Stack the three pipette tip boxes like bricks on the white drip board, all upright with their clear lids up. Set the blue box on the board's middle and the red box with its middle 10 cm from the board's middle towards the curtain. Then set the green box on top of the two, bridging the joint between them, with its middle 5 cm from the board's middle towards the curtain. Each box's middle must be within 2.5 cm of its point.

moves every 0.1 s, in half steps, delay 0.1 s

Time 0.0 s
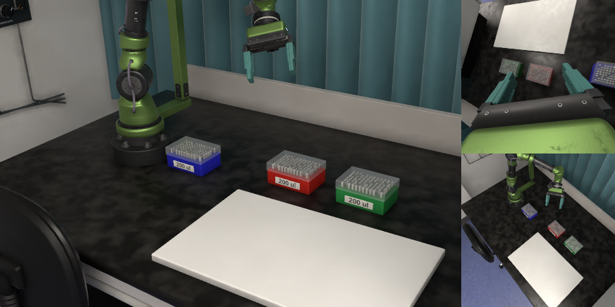C526 R519619601503573431404522519094e443553639

hold
R492506499500504500500
R479516500500508500500
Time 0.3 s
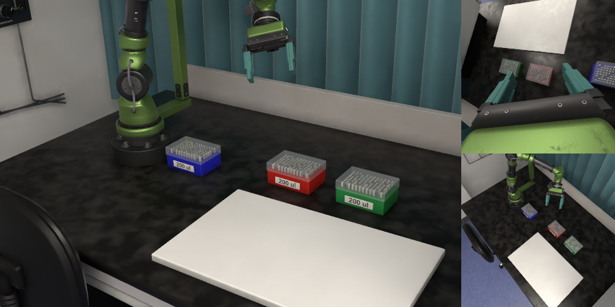C526 R519619601503573431404522519094e443553639

R471524499499516502500
R466524500501526504500
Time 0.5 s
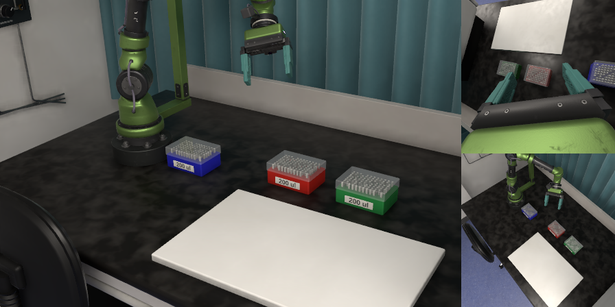C526 R515622600498572431406522525094e443553639

R466524500501534504500
R468524500501536504500
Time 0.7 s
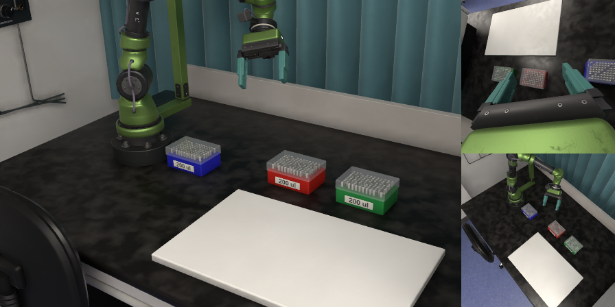C526 R512624600491573432408520533094e444554639

R468524502501536504500
R468522502501538504500
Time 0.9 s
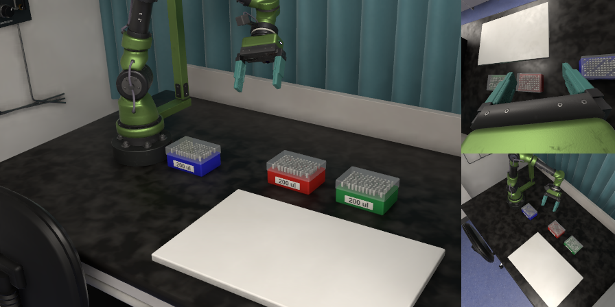C526 R509626601481572434413519546094e447554638

R468522502501538504500
R470524503503538505500
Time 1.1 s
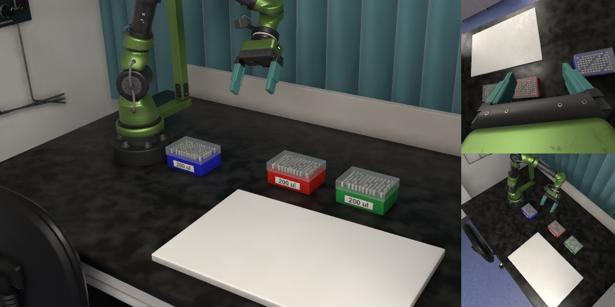C526 R505629601471572437420518558094e450555638

R470524503503538503500
R469522505503536503500
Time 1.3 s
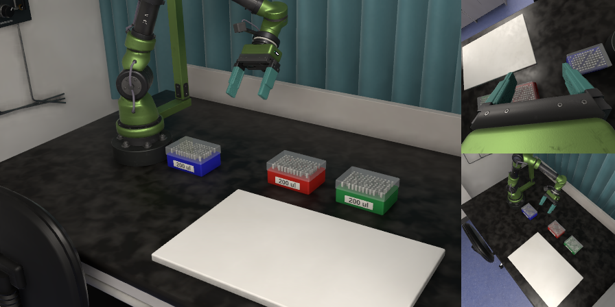C526 R502631601461572443429516569094e454556637

R469522505503536505500
R471524505503538505500
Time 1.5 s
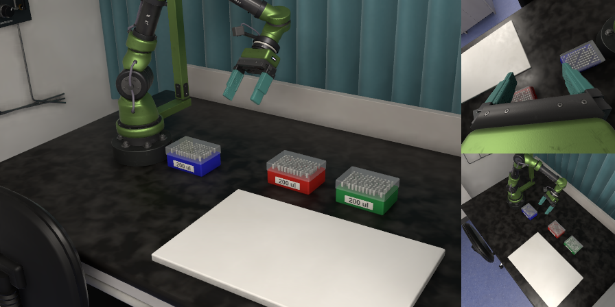C526 R498634602451572451441514580094e457557636

R473524506503538503500
R472522508503536503500
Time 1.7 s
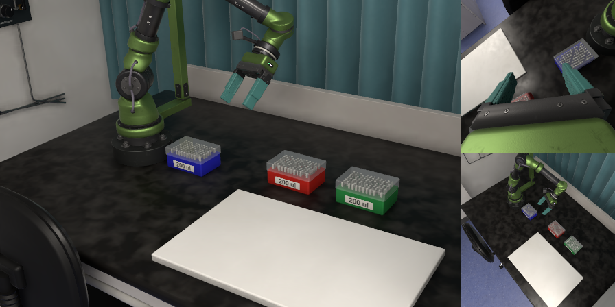C526 R496636602445572458450512586094e459558636

R472522508503536503500
R473524506504536501500
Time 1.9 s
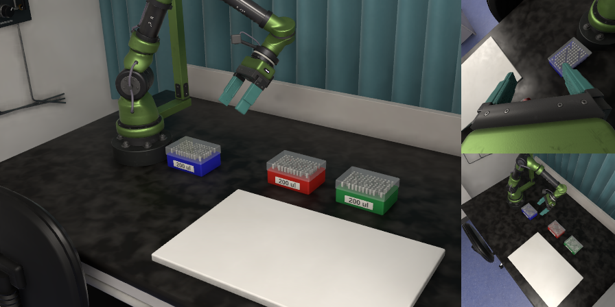C526 R493639603439572466462511592094e461559634

R473524506504538501500
R474524508504538501500
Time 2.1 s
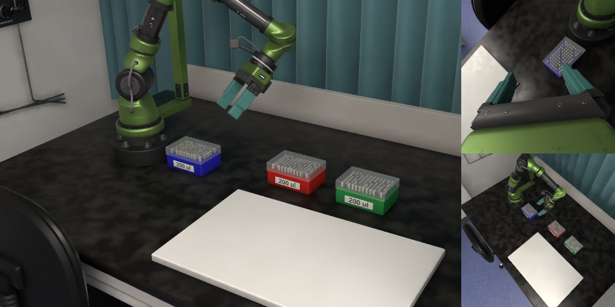C526 R490641604435572476475510596094e462560633

R476524509504536501500
R476524509504536501500
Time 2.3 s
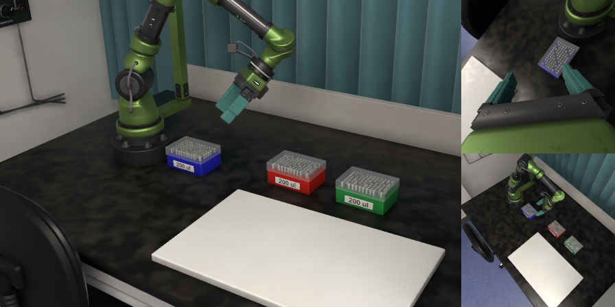C526 R487644605432572486489508599094e463560631

R476524509504538501500
R478524510504538501500
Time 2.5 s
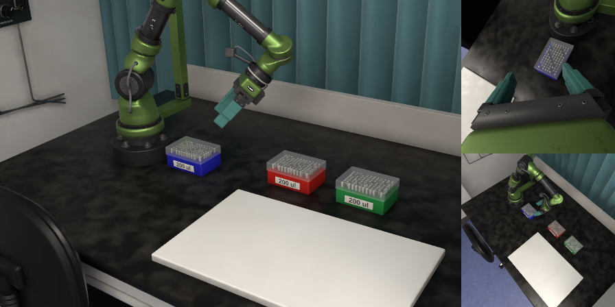C526 R484647606430571497503507600094e464561630

R479524508504536501500
R479526508504536499500
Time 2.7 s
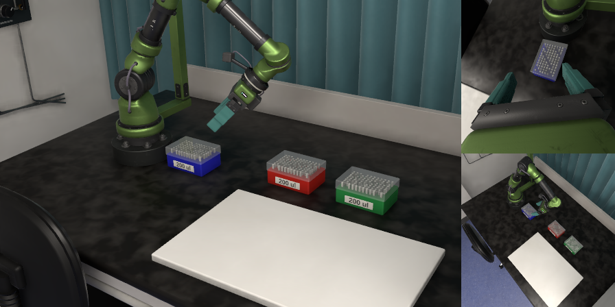C526 R482649607430571508517506598094e465562628

R480526510504536499500
R482526511504538499500
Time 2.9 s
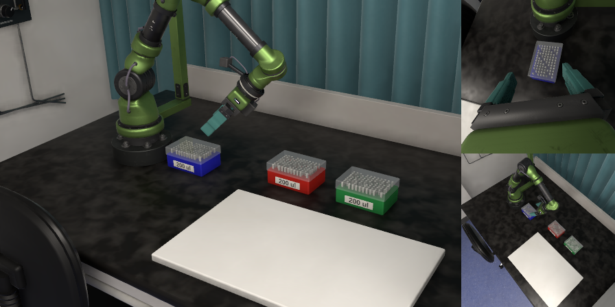C526 R480652607432571518530504595094e466562626

R482526511504538499500
R482528511504536499500
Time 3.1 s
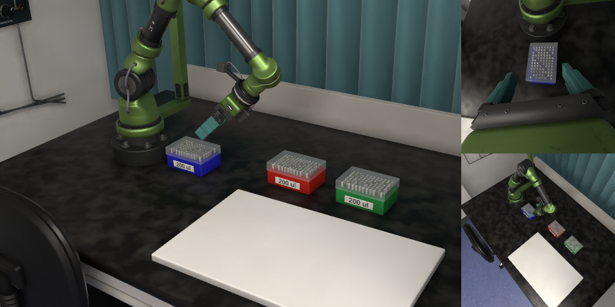C526 R478655609435570529543502590094e466563624

R482530511504528499500
R482534511503518499500
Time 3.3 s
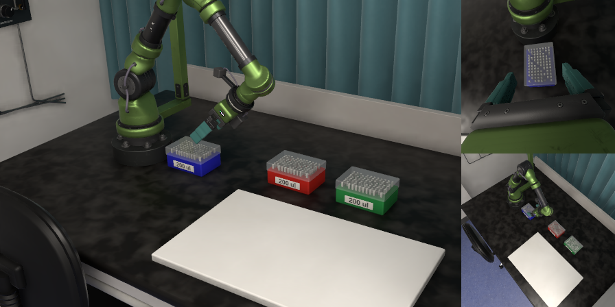C526 R476658610440570538554501584094e466563622

R484528510501508498500
R490518505
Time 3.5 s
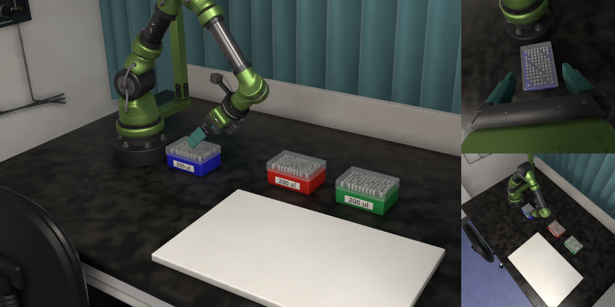C526 R474662611442570542559500581094e467564621

hold
hold
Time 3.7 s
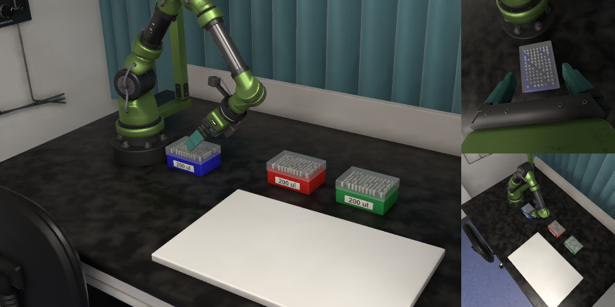C526 R473663611442570542559500581094e467564620

R500502500
R493510502500502500500
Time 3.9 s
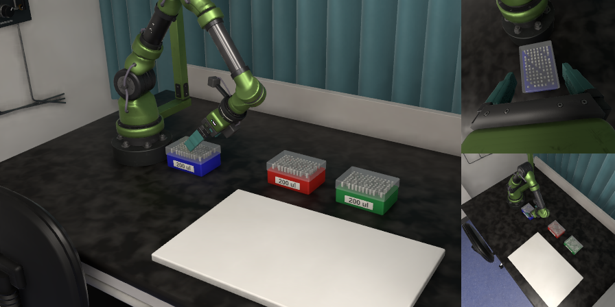C526 R473663611442570542559500581094e467564620

R485520506
R479532512
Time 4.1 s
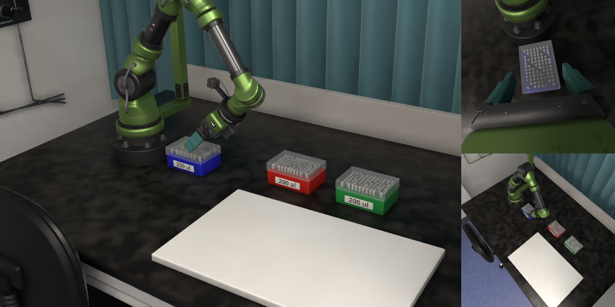C526 R472665612443570543560500580094e467565620

R476544515
R475548519
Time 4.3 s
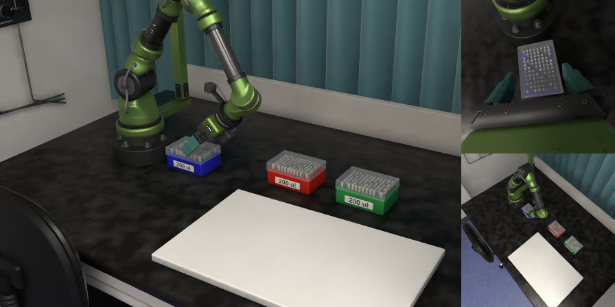C526 R470669613443570543560500580094e468565620

R475544519
R480534515
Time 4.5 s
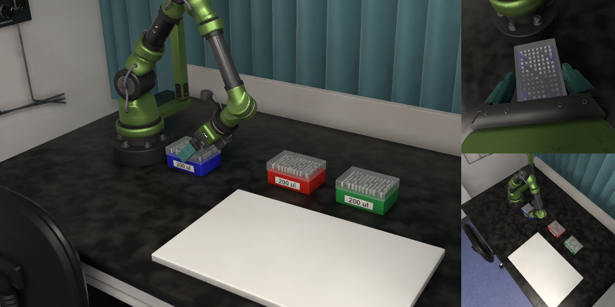C526 R467674615443570543560500580094e470567619

R489522509500500500481
R494512504
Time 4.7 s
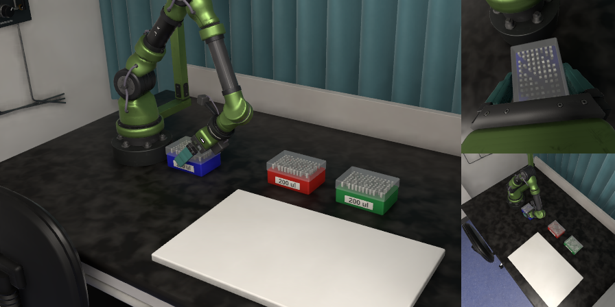C526 R465677617443570543560500580094e472568618

hold
hold
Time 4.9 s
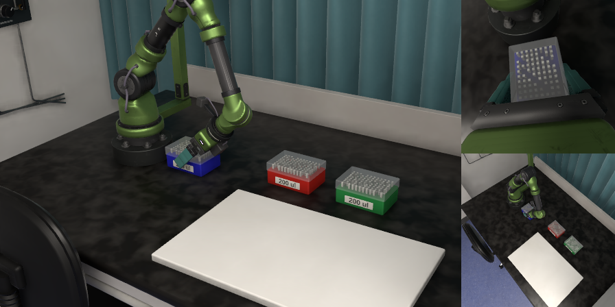C526 R464678617443570543560500580088e472569618

R500502500
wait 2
R500480500
R502458494500498500500
